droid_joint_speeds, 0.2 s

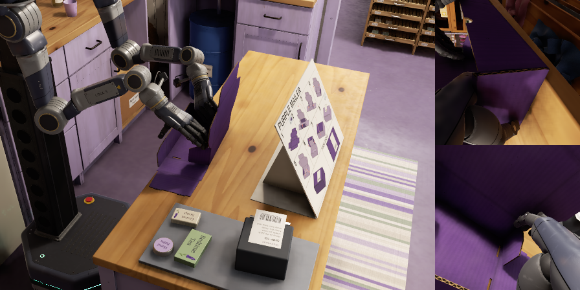R joints -3 16 -12 99 -9 -73 17, 532 -122 962, 11 0 -99, 99 -2 11, 96, tips 15 -29 113, 21 123 113, 4 126 113, -13 124 110, -29 119 91. L joints 19 18 -30 84 41 -57 -101, 571 86 925, 69 5 -73, -3 100 4, 7, tips 17 -38 124, 21 -61 124, 4 -58 125, -13 -58 122, -28 -58 109. Torso joints 687. Base. Camera 983 -1215 1810, -24 77 -59, 94 33 4

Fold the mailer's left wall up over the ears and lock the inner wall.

[0.00, 0.01, 0.00, -0.02, 0.00, 0.00, 0.00, 0.00, 0.000, 0.000, 0.000, 0.000, 0.000, 0.000, -0.001, -0.004, -0.005, 0.000, 0.000, 0.000, 0.000, 0.000, 0.000, 0.00, -0.11, -0.01, -0.06, -0.03, 0.24, -0.18, 1.00, 0.000, 0.000, 0.000, -0.002, -0.002, 0.005, -0.001, -0.004, 0.005, 0.000, 0.007, -0.004, 0.000, 0.000, 0.000, -0.001, 0.000, 0.000, 0.00]
